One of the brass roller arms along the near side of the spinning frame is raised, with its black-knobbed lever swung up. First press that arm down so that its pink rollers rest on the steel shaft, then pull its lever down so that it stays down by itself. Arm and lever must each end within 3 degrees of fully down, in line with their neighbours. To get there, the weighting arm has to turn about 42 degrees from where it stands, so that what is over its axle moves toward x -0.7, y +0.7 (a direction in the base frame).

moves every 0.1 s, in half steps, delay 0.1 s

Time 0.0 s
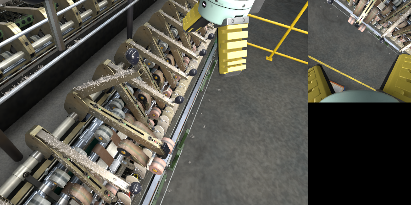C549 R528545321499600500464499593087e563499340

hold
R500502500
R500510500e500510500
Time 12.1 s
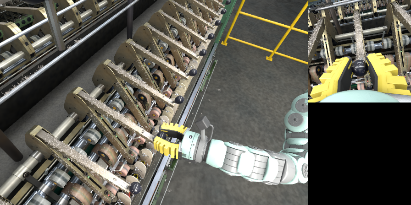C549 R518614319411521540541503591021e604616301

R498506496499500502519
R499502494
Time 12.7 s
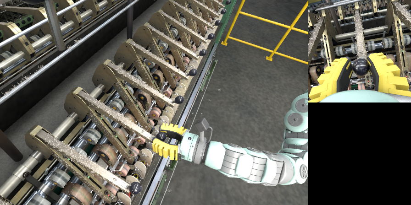C549 R518615318410520540541504591031e604618301

hold
hold
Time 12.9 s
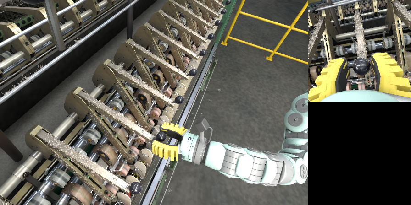C549 R518615318410520540541504591039e604618301

R516494493501500498534
R532488487
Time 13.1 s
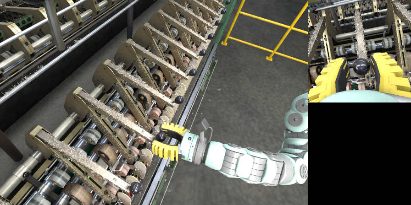C549 R518615318410520540541504591039e604618301

R545492476
R550498477
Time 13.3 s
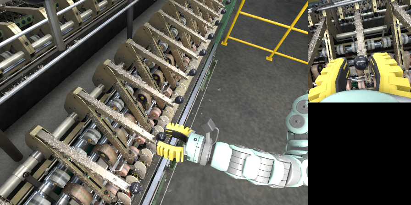C549 R522613317410521539541503591039e607617300

R547502478
R537500483501502498500
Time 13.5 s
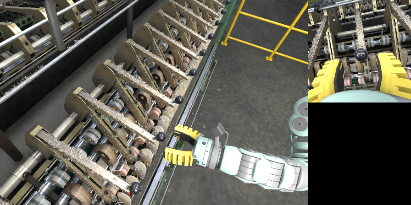C549 R527613315410521539541503591056e612617298

R522500488
hold
